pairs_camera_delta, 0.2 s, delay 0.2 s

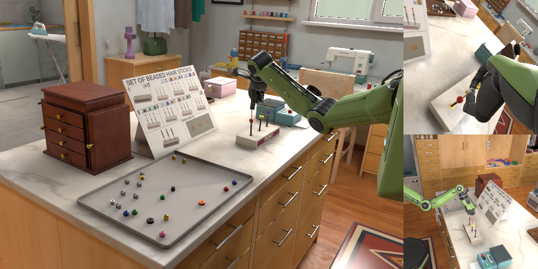R 197 -96 1390, -4 93 35, 20 -34 92, 1, tips 18 35 106, 19 57 108, 6 44 65, -10 42 57. Base. Camera 551, 4 -93 -36

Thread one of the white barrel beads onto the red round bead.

position x=+2 y=+33 z=+14 rotation rx=+0.0 ry=+1.5 rz=+0.5 grip=-1 thumb thumb_x=+0 thumb_y=+2 thumb_z=-1 index index_x=+0 index_y=-3 index_z=-2 middle middle_x=+0 middle_y=+0 middle_z=+0 ring ring_x=+0 ring_y=-1 ring_z=+1 | base forward=+0 left=+0 turn_left=+0.0
